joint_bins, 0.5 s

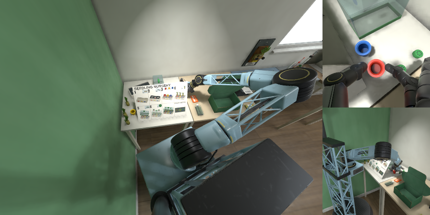R joints 95 68 64 119 126 -25 -131, 577 -308 48, 49 34 -80, 58 -82 0, 44, tips 0 -35 176, 30 120 161, 0 32 178, -30 119 162. Torso joints 503. Base. Camera 4 170 843, 51 -26 -82, -46 -89 0

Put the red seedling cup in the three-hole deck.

130 125 135 128 134 122 125 44 128 136 126 128 117 137 128 116 124 128 116 138 128 128 128 128
